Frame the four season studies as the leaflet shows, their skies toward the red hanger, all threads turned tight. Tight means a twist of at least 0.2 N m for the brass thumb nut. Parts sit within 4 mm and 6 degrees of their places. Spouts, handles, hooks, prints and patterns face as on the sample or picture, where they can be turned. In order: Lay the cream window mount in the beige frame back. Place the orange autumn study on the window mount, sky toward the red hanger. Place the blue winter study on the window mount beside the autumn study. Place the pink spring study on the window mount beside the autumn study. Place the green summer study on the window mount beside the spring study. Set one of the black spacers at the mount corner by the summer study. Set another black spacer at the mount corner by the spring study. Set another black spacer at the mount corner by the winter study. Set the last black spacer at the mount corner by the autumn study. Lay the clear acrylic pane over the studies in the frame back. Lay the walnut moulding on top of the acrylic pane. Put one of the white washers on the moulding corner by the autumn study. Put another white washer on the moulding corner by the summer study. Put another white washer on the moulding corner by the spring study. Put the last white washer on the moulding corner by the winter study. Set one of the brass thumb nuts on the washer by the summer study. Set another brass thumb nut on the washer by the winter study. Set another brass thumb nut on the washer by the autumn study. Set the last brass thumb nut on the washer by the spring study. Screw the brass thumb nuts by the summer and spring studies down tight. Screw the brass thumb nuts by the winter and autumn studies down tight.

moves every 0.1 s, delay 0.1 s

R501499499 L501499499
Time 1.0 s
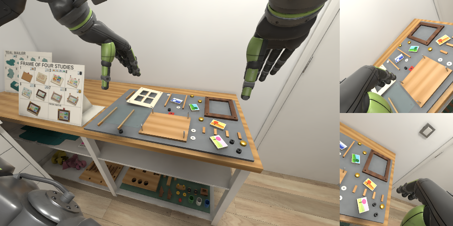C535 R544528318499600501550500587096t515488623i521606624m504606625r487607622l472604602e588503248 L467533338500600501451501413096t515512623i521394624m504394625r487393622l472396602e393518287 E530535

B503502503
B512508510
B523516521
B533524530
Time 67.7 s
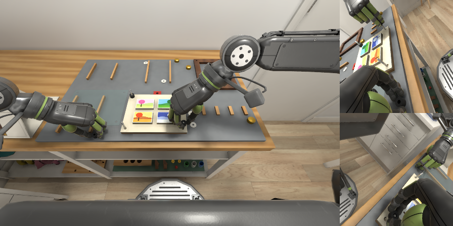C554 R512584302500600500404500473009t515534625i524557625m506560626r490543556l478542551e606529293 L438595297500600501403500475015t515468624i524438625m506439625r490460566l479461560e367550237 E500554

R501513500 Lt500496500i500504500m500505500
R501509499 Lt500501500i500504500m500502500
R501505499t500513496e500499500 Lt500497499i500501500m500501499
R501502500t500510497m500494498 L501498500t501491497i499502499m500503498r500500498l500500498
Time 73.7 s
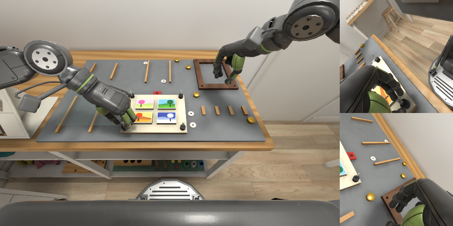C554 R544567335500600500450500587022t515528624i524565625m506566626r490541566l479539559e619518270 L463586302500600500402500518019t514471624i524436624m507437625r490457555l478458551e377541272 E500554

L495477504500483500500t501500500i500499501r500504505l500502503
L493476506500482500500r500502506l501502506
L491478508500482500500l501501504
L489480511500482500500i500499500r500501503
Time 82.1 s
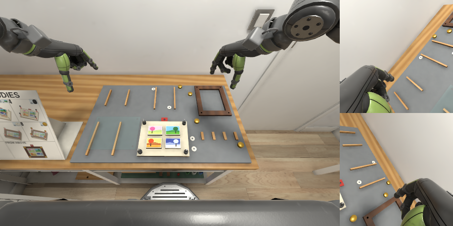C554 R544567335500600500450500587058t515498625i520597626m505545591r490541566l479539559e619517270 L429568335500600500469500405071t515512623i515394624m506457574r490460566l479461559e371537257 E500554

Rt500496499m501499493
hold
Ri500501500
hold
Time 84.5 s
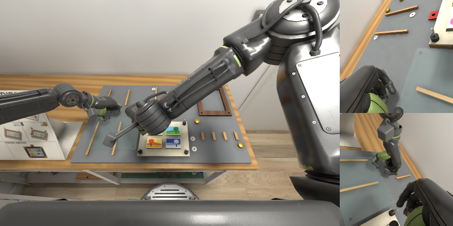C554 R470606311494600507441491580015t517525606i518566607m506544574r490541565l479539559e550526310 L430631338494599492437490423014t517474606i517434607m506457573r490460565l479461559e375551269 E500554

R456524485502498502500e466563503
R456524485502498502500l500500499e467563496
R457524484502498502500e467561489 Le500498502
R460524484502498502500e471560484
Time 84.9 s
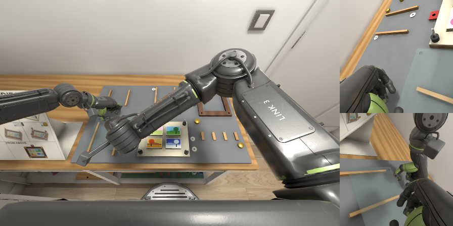C554 R451617305493599508438489578014t517526606i517567608m506544575r490541566l479539560e535551311 L431631338494599492437490423014t517474606i517432607m506457574r490460566l479461560e376552269 E500554

R466521487502498502500e476552481
R476518492502498501500e484540483
R486513495e490527487
R495506498e495513493
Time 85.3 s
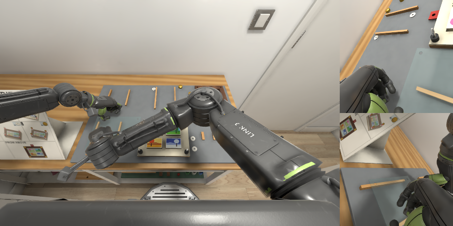C554 R434627299491599510436487576014t517526606i517567608m506544575r490541566l479539559e525573304 L431630338494599492437490423014t517474607i517432607m506457574r490460566l479461560e376550269 E500554

hold
R501499499
hold
hold
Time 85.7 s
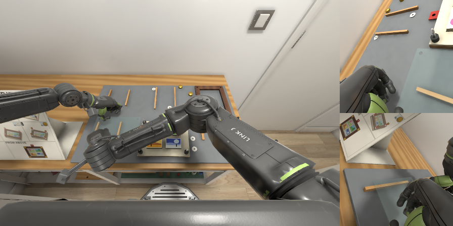C554 R432629299491599511436486575014t517526606i517567608m506544575r490541566l479539559e524576303 L431631338494599492437490423014t517474607i517432607m506457574r490460566l479461560e376550270 E500554

hold
R502498499
hold
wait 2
R501505501e502510497 L501504500
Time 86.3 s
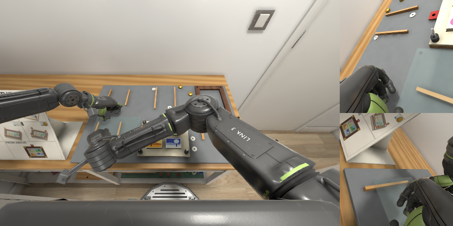C554 R432629299491599511436486575014t517526606i517567608m506544575r490541566l479539559e525576303 L431631338494599492437490423014t517474607i517432607m506457574r490460566l479461560e376550270 E500554

R500510503e504519494 L501509500500501501500
R500512503500500501500e503520493 L501511500
R500511502e502515494 L501509500
R501509501e502513494 L501507499
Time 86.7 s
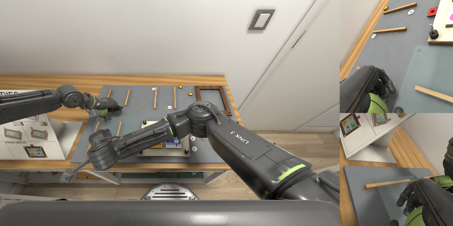C554 R432633300490599510436486575014t517526606i517567608m506544575r490541566l479539559e526582301 L431634339493599492436489424014t517474607i517432607m506457574r490460566l479461560e377551271 E500554

R501507500e501512494 L501505498
R501503501e501510495 L501503497
R500500502e501508496 L501501496
R500499502e501507496 L501499495
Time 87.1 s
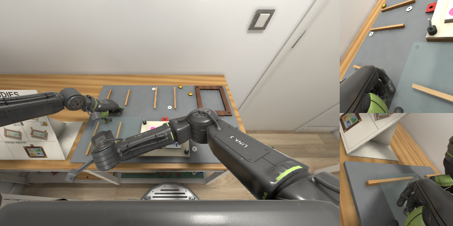C554 R432636301490599511436486575014t517526606i517567608m506544575r490541566l479539559e527587299 L431637339493599492436489424014t517474606i517432607m506457574r490460566l479461560e377552272 E500554

R501499502e501507496 L501499495
Re502504498 Li500501500
L501499497
R501495501e500502499 L501496497i500503500
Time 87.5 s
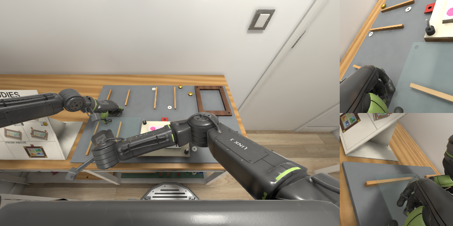C554 R432636302490599510436486575015t518526607i517567608m506544575r490541566l479539559e528590298 L431636338493599492436490424015t517474607i517431608m506457574r490460566l479461560e377552271 E500554

R501490501t498501500e500504498 L502491498
R503483500e501505497 L503483498
R505477500e502504498 L505477498i501505499
R510472500t498502499e505499503 L510471497
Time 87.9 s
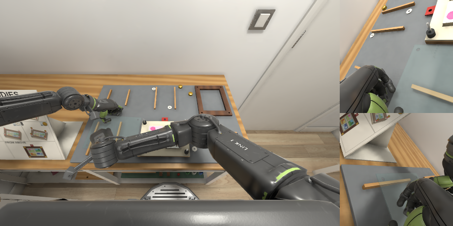C554 R432633302490599510436486575015t518525607i517567608m506544575r490541566l479539559e528591297 L431633337493599492436489424015t517474607i517430609m506457574r490460566l479461560e376551270 E500554

R516469499 L516469496i501505498
R523470499 L522471496
R528475498t497503498 L528476495i501505497
R533481498 L533481495i501505497
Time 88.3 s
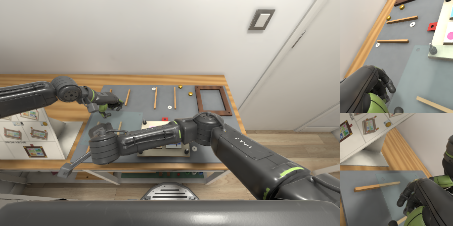C554 R438621301490599510436485575016t518525607i517567608m506544575r490541566l479539559e532590299 L436621337493599492436490424015t517474607i517431609m506457574r490460566l479461560e376548270 E500554

R535485498t497504498 L536485494i501505497
R537490498500500499500t497504498e528497508 L537490493
R537493497e529497507 L537494493i501506498
R538496497 L537497493i501506498
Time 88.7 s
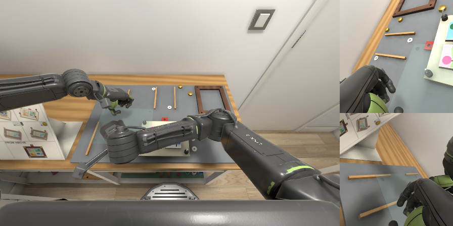C554 R449616300490599511436485575016t518525607i517567608m506544575r490541566l479539559e542590302 L448616336493599492437489423015t517474606i517431608m506457574r490460566l479461560e380545277 E500554

R538499497t497504497 L538500492i501507497e519497524
R537501497t497505497 L538501492e520498524
R538503498 L538503492e522501524
R538504498 L538506492e524505524
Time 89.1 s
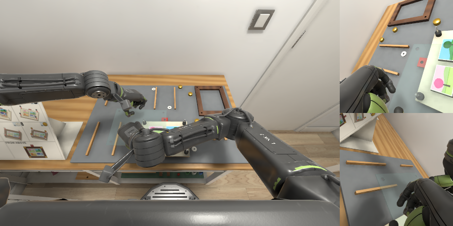C554 R465615298490599510436486575015t517525606i517567608m506544575r490541566l479539559e556591303 L463615334493599492437489423015t517474606i517431608m506457574r490460566l479461560e388544287 E500554

R537506498e537507491 L537508492t501500500e525505523
R535508498e538507488 L536509492i502508497
R532509498 L533510492
R525509499 L526510492
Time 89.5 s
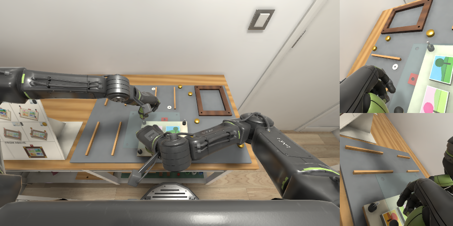C554 R481618296490599511436486575015t518526606i517567607m506544575r490541566l479539559e571593300 L480618333493599492437489423015t518474606i517431608m506457574r490460566l479461560e398546296 E500554

R517509500 L517509493
R508505501 L509506495i501508496
Lt499500500
Rt496505498
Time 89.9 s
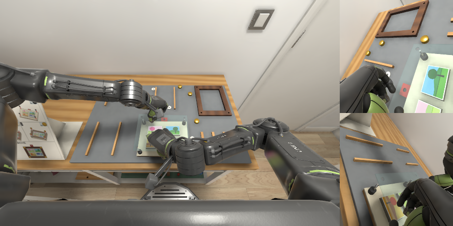C554 R488622295490599511436486575015t518526606i517567607m506544575r490541566l479539559e580595296 L487622332493599492437489423014t518474606i517431608m506457574r490460566l479461560e403549301 E500554

L501500495
R501499502 L501501495i502509496
R501501502500500499500 L501503496500501498500
R500503503500501498500 L502505496499501497500
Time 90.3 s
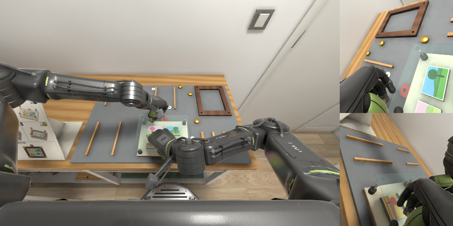C554 R489622295491599511436486575015t518526606i517567607m506544575r490541566l479539559e580595296 L487622332493599492437490423014t517473606i517432608m506457574r490460566l479461560e404549301 E500554

R499504503501501497500 L502506496499502497500
R500504503501501497500 L502505495500502497500
L501504495
R501500502
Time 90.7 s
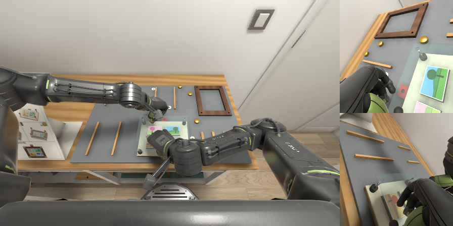C554 R488625295494599511436488576015t518526607i517567607m506544575r490541566l479539559e578595296 L488624332497600492436492424014t517473606i517432608m506457574r490460566l479461560e402551300 E500554

hold
hold
R500499503 L502501496t500501501
R500500503500501500500 L502503496499502500500
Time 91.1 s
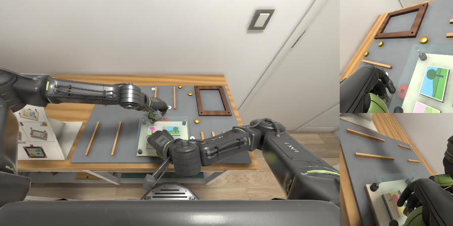C554 R489625295495599511436488576015t517526607i517567607m506544575r490541566l479539559e578596296 L488625332497600492436493424014t517474606i517432608m506457574r490460566l479461560e402552300 E500554

R501501503 L502504495
R501503503t496506497 L502505495t501501500
R501505503 L502506495
R501506503 L502508495
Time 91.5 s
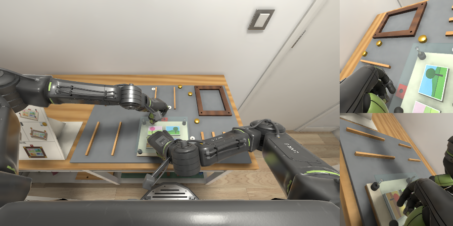C554 R488626295495599510437489577015t518526607i517567607m506544575r490541566l479539559e578596295 L488626332497600492435492424014t517474607i517433608m506457574r490460566l479461560e403552300 E500554

R501507503 L501510495t500500501
R501508502 L501510495
R501508502 L502509495
R501506503t496506497 L502508495
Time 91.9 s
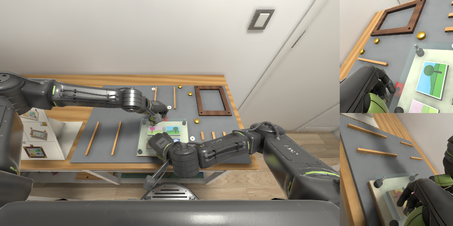C554 R488630295495599510437489577014t517526606i517567607m506544575r490541566l479539559e579598294 L488630332497600492435492424014t517474607i517433608m506457574r490460566l479461560e403555300 E500554

R501504503 L502506495
Rt495503497i499503500 Lt500503500i501506497
R501500500 L502501497i501505497
R502500497 L502499499
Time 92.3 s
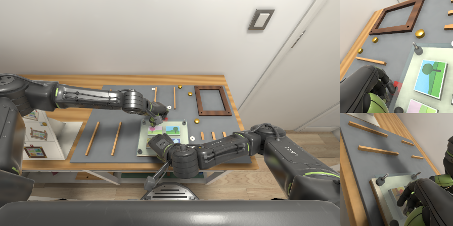C554 R488632295495599510437489577015t517526606i517569608m506544575r490541566l479539559e580599293 L488632332497600492435492424015t517475607i517432608m506457574r490460566l479461560e403556300 E500554

R502499495t496502498e500498501 L501499501t499503500i501504497
R502497494t497500499 L501497503
R501491495t501497501 L501491503i501502498e500491501
R502486498499500500500t504496502 L503485502501502499500t499503501i500499499
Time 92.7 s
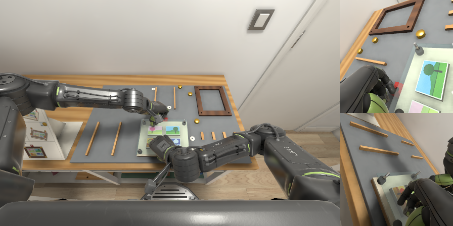C554 R489632294495599511437488577014t512528604i517570607m506544575r490541566l479539559e580599293 L488632333497600491435491425017t517478606i518434606m506457574r490460566l479461560e404556301 E500554

R511480506499502500500t504497502 L511483505501506499500i500497499
R521478514499503499500 L521484509500511499500t500501501i499495501
R530479524499504499500 L533488513501515499500t500499500i499495502
R535481532498505500500 L540493516501517498500
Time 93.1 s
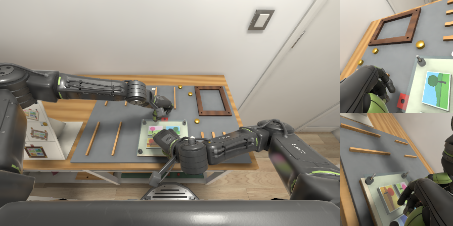C554 R495624298496599509439490579018t516524606i517570607m506544575r490541566l479539559e583595295 L494626336497600492426493433021t516480607i517431606m506457574r490460566l479461560e407551303 E500554

R540483534498506500500e545470492 L544497518501519498500
R543485530498505500500 L543499518502519498500
R545486526498505500500 L543501517502519498500t500499500
R547487522498505499500 L543503517502519498500
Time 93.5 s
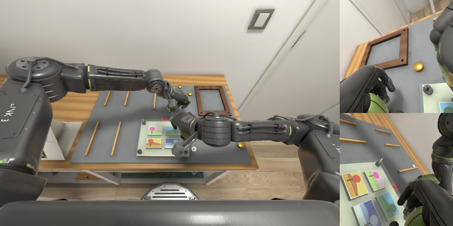C554 R512617311496600507445492583018t516524606i517570607m506544575r490541566l479539559e601583291 L512625344498600494411495456021t517479607i517429607m506457574r490460566l479461560e422552309 E500554

R549488517498506499500 L542504518503519498500
R552488514499506499500 L541506518503519498500
R551488513499506499500 L539507517503518499500
R550489515498506499500 L535508515503516499500
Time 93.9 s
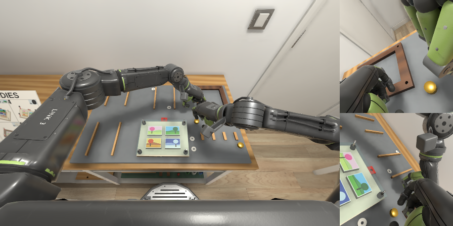C554 R534612319498600505453495588018t516524606i517570607m506544575r490541566l479539559e619572277 L530627352499600497402498482020t517478607i517429607m506457574r490460566l479461560e442562312 E500554

R549490520498506499500 L526508512503513498500
R547491523498505499500 L515508508502509499500
R544493523498505499500 L506505504502505500500
R540495522498505499500
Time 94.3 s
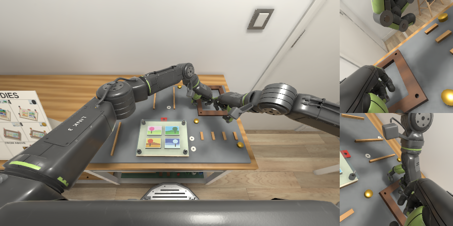C554 R555608328499600501460498592018t516524606i517570607m506544575r490541566l479539559e628562263 L541631357500600499400500499020t517478607i517429607m506457574r490460566l479461560e462569309 E500554

R531498517499504499500
R522501511500503499500
R511502504
hold
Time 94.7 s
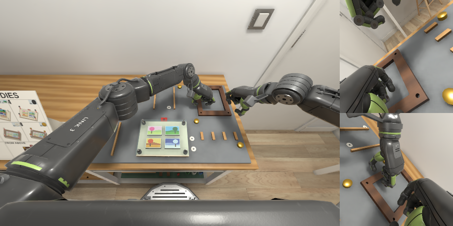C554 R568608335500600500465500594018t516524606i517570607m506544575r490541566l479539559e630559258 L541632357499600500400499500020t517478607i517429607m506457574r490460566l479461560e464569308 E500554

R499499499500500500500
R498499499
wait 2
R498499499 L498499499
R496499499 L497499498
Re500497502
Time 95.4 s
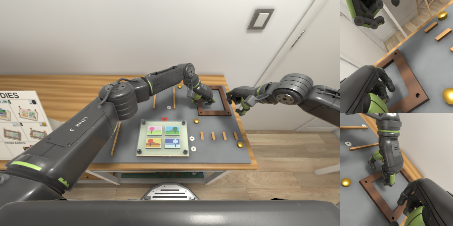C554 R568608335500600500465500594018t516524606i517570607m506544575r490541566l479539559e630559258 L541632357499600500400499500020t517478607i517429607m506457574r490460566l479461560e464569309 E500554

hold
L499498499
hold
R499500501500501500500t500496500i500503500
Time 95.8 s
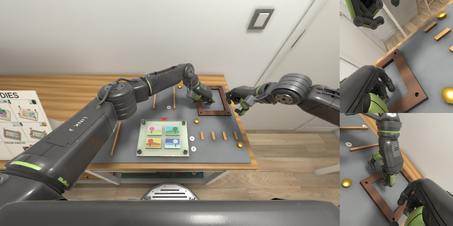C554 R567608335500600500465500594018t516524606i517570607m506544575r490541566l479539559e630559258 L540632357499600500400499500020t517478607i517429607m506457574r490460566l479461560e464569309 E500554

R499502510500502500500
R499505521500503500500
R500509534500505500500
R500513543500507499500
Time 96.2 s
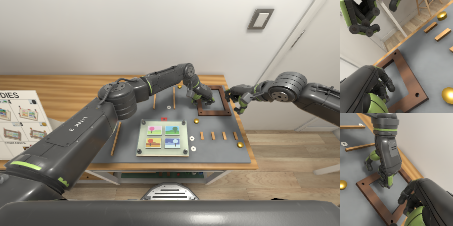C554 R567610340500600500467500595023t516521606i517573608m506544575r490541566l479539559e629560262 L540631357499600500400499500020t517478607i517429607m506457574r490460566l479461560e464569309 E500554

R500515549500508499500
R500516551501508500500
R501516552501509500500
R501516551501509499500e471510536
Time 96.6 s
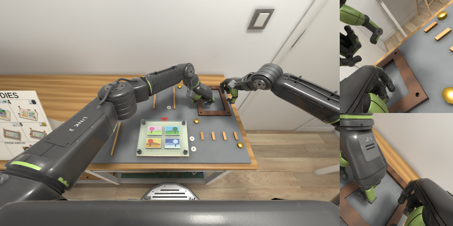C554 R568616360499600499478501597023t516520606i517573608m506544575r490541566l479539559e621567276 L540632357499600500400499500020t517478607i517429607m506457574r490460566l479461560e464569308 E500554

R500516551501508499500
R500517550502508499500
R500518548502508499500
R500517542501507499500
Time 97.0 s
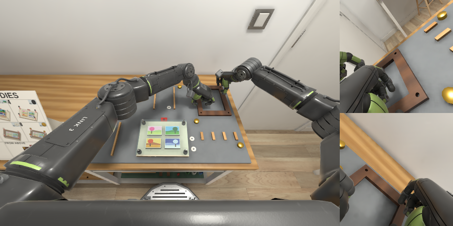C554 R568624382499600499490501600023t516520606i517573608m506544575r490541566l479539559e607571290 L540631357499600500400499500020t517478607i517429607m506457574r490460566l479461560e464569308 E500554

R500515531501506500500
R500512518501504500500
R501506507
R500500501501501499500
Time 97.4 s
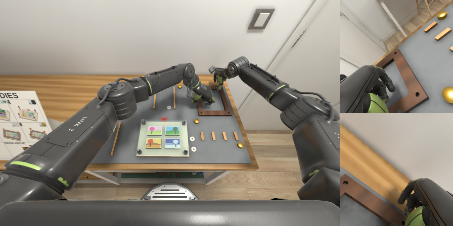C555 R569632395499600499498501600023t516520606i517573608m506544575r490541566l479539559e594574299 L541632357499600500400499500020t517478607i517429607m506457574r490460566l479461560e464569308 E500554

hold
hold
hold
hold
hold
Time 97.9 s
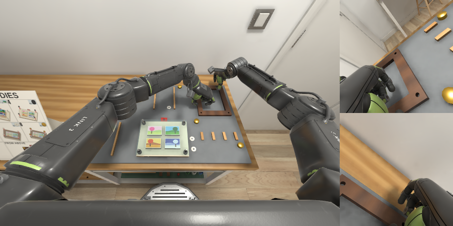C554 R569632396500600499499501600023t516520606i517573608m506544575r490541566l479539559e593574300 L540631357499600500400499500020t517478607i517429607m506457574r490460566l479461560e464569308 E500554

hold
R501506498 L498508498500500499500
R503513498 L497517499
R502515498 L497518499
R500511498501500500500t500505500i500495500 L498514499t501495500i501505501
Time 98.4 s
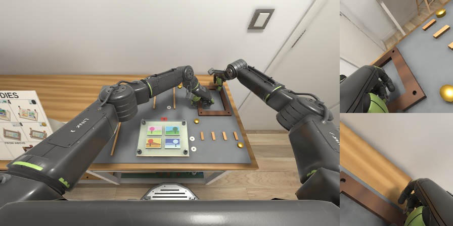C554 R570635396500600499499501600023t516520606i517573608m506544575r490541566l479539559e593576300 L540635357500600500400500500020t517478607i517429607m506457574r490460566l479461560e465572308 E500554

R499507498 L499507499
Rt501504500 L499502498i500505500
Rt501502500i501495500 Lt500498500i500506500
Rt501502500i501495500 L498499498t499503500i500506500
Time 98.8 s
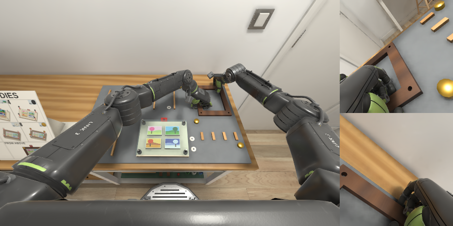C554 R570639396500600500499500600017t517525606i517569608m506544575r490541566l479539559e592577299 L540640357500600500400500500014t517474607i518433608m506457574r490460566l479461560e467574306 E500554

Li501505500
Rt499500500i500499500 Lt500499499i500502499
Rt499503499i500496498m500500498r500500499 Lt501493498i501505497m500500497r500500498l500500498
Rt500508497i501492496m500500497r500500497l501500497 Lt501488496i501509495r500500497
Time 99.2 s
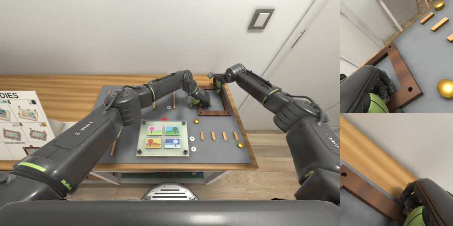C554 R570639396500600500499500600014t517525606i518566608m506544575r490541566l479539559e592577299 L540640357500600500400500500014t517476607i518437608m506457574r490460566l479461560e467574306 E500554

Rt501511496i502489495m500500497 Lt501489496i502510495m500500497l501500497
Rm500500497r500500497 L499497498t501488496i502512494m500500497r500500497
R499494499t501512496i502488495m500500497r500500497l501500497 L499493498m500500497r500500497l501499498
R499489498m500500497 L499489498500499500500t501489495m500500497l501500498e498492503
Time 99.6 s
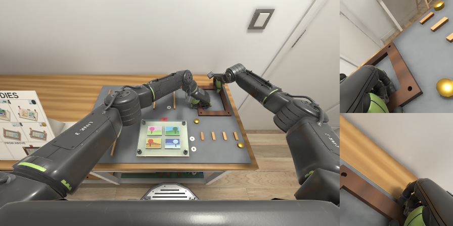C554 R570639396500600500499500600013t517527606i518565608m506544571r490540563l479539557e592577299 L540640357500600500400500500011t517473607i518437608m506457571r490460563l479460557e467574306 E500554

R497485498500498500500m500500497r500500497 L498486497500498500500i503513493m500500497r500500497l500500498e494490505
R495484498500497500500i502487494m500500497r499500497l500500498 L498485495500497500500
R489483496500494500500 L497483491500494500500m500500497r500499497l500500498
R483482494500491500500t501512495m500500497r500501497l500501498 L495482485500491500500
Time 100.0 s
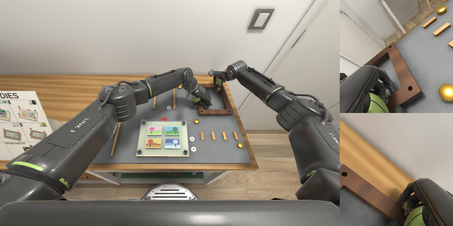C554 R569635396500600500497500600013t517527607i517565608m506544567r491540560l480539554e593576299 L540635357500600500400500497010t518472607i519437609m506457567r490460560l479460554e463571308 E500554

R476482491500489500500e503492501 L492482480500489500500m500500497r500499498l500499498e467490507
R471483487500487500500 L490484476500487500500
R468485484500486500500m500501498r499501499l500501499 L488485474499486499500i501513493m500499498r499499498l500499498
R467486483500486500500 L488487473499486499500
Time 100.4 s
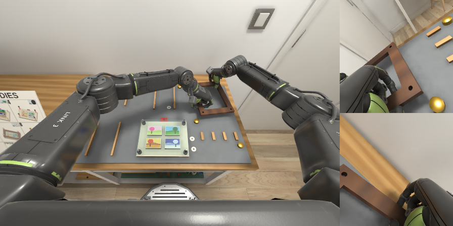C554 R560628392500600500481500598013t517527607i517565608m506544565r491541557l479540552e596572299 L537628349499600501402500481010t518472607i519437609m506457564r490459558l479459552e449565311 E500554

R467488482500486500500 L488489474499486500500
R466490481500486500500r500501499l500501499 L488490474499486500500m500499500r500498499l500499499
R466491480499486500500 L487491474499486500500e486483500
R466492479499486500500 L488492475499486501500e488488499
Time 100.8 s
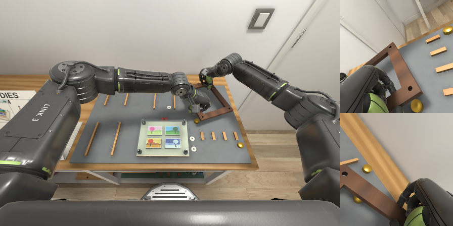C554 R546623385500600501461499592013t517527607i517565608m506545563r490542557l479541551e596572299 L533623339500600500407500462011t517472607i518436609m506455563r490458556l478459551e439556312 E500554

R465492479500486501500 L488492475499485501500e490494499
R464493478500486501500 L488494476499485500500e491498499
R465494476499486500500 L488495476500486500500
R465491476500486500500 L489493477500486500500
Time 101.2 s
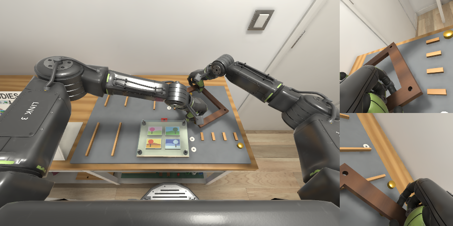C554 R532621377500600500443500582013t517527607i517565608m506545563r490542556l478542551e595573299 L528622328500600499417500444011t517472607i518436609m506455563r490457555l478458550e434553312 E500554

R466494476500487500500 L489494478500485500500
R466496475500486500500 L489495479500485500500
R466496474499486500500e490499506 L489496479499486501500
R467496473499486500500e490498506 L488496480499486501500
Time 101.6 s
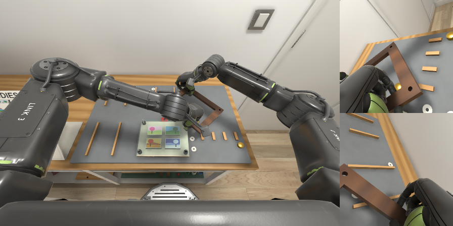C554 R517618367500600501427499568013t517527607i517565608m506545563r490542556l478542551e592573301 L524619319501600500431501427011t517472607i518436609m506455563r490457555l478458550e432554312 E500554

R467496473500486500500 L488496481500486500500
R467496472500486500500 L489496482500486500500
R468497471500486500500 L489497482500486501500e508503501
R468498471500486500500 L488498483500485501500e509503501
